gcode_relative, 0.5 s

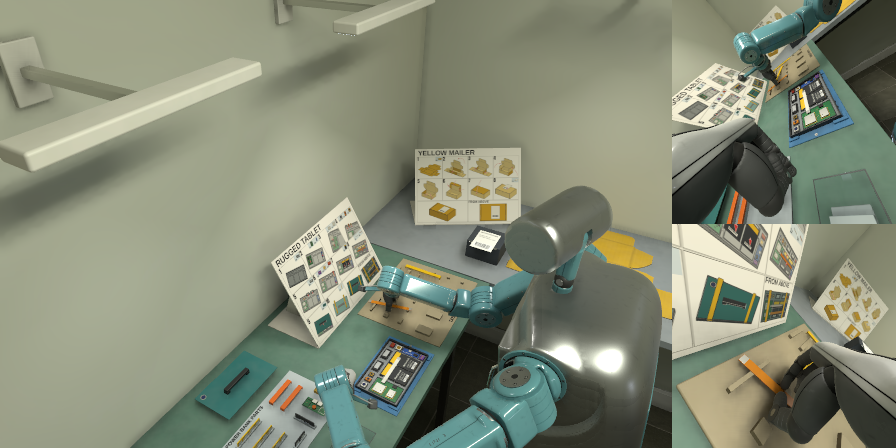R 557 -216 8, 0 0 -100, 25 -97 0, 1, tips 18 34 106, 19 56 108, 7 44 68. L 457 220 71, 1 0 -100, -43 90 0, 0, tips 21 -43 80, 18 -44 123, 6 -43 74. Base. Camera 14 922 1145, 46 -70 -55, -84 -54 -2

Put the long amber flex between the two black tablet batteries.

T1 G91 G1 X-22.4 Y31.2 Z25.4 A-0.3 B0.3 C9.8 S0.0
